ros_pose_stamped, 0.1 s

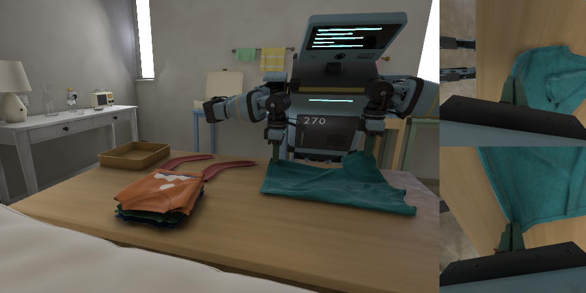R 441 -193 58, -9 0 -100, 100 -4 -9, 3. L 402 114 101, -9 1 -100, 100 -3 -9, 4. Base. Camera 1346 -122 354, -92 -29 -27, -31 95 0
right_pose: {position: {x: 0.4407, y: -0.1927, z: 0.0584}, orientation: {x: -0.720, y: -0.693, z: 0.031, w: 0.033}}
right_gripper: {position: 0.0029}
left_pose: {position: {x: 0.4017, y: 0.1143, z: 0.1006}, orientation: {x: -0.717, y: -0.695, z: 0.028, w: 0.033}}
left_gripper: {position: 0.0035}
base: {forward: 0.0000, left: 0.0000, turn_left: 0.000}

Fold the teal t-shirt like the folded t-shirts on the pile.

right_pose: {position: {x: 0.4478, y: -0.1927, z: 0.0623}, orientation: {x: -0.719, y: -0.692, z: 0.041, w: 0.042}}
right_gripper: {position: 0.0045}
left_pose: {position: {x: 0.4194, y: 0.1141, z: 0.1101}, orientation: {x: -0.717, y: -0.695, z: 0.034, w: 0.040}}
left_gripper: {position: 0.0058}
base: {forward: 0.0002, left: 0.0000, turn_left: 0.000}
